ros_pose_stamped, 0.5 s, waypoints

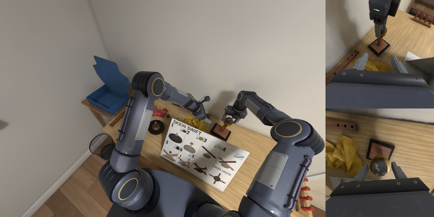R 648 -218 916, 0 0 -100, 7 -100 0, 68. L 586 -70 961, 28 -68 -68, -92 -38 0, 70. Base. Camera 47 29 1572, 61 25 -75, 39 -92 0
right_pose: {position: {x: 0.6483, y: -0.2181, z: 0.9161}, orientation: {x: -0.999, y: -0.037, z: 0.002, w: 0.000}}
right_gripper: {position: 0.0681}
left_pose: {position: {x: 0.5865, y: -0.0695, z: 0.9605}, orientation: {x: 0.762, y: -0.508, z: 0.333, w: 0.224}}
left_gripper: {position: 0.0700}
base: {forward: 0.0000, left: 0.0000, turn_left: 0.000}

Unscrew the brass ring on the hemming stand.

right_pose: {position: {x: 0.6485, y: -0.2189, z: 0.9168}, orientation: {x: -0.902, y: 0.432, z: 0.000, w: -0.002}}
left_pose: {position: {x: 0.5864, y: -0.0696, z: 0.9606}, orientation: {x: 0.762, y: -0.508, z: 0.333, w: 0.225}}
base: {forward: 0.0000, left: -0.0001, turn_left: 0.000}
